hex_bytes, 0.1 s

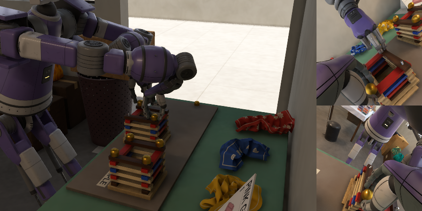R -10 494 1062, 0 100 1, -85 0 53, 27, tips 15 26 125, 24 68 126, 6 68 125, -10 40 66. L -69 494 1195, 0 100 0, -85 0 53, 28, tips 15 -26 124, 24 -69 126, 7 -69 126, -10 -41 66. Base. Camera 634, 0 39 92, 100 -1 0

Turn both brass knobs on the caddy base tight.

800800800800800800BC78028188008007E78008007F48008008008007F87FA8078098117F5B70800800800800818800800800800800800800800800800
